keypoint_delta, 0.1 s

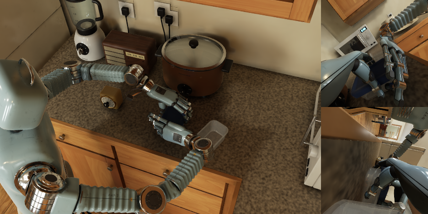R -10 1117 846, 22 47 85, -97 -1 26, 72, tips 20 44 131, 31 131 133, 9 132 130, -16 190 106, -43 176 76. L -2 1088 872, 9 99 -13, -92 13 38, 103, tips 15 -27 127, 25 -146 127, 6 -147 127, -11 -148 122, -28 -141 106. Camera 1145, -4 76 65, 100 5 0

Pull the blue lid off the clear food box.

R499501501486499503515500496t501517500i498485501m499486499r500500500l500500500 L501500499515498495487501507t501479502i499516502m500511501r500504501l500500500
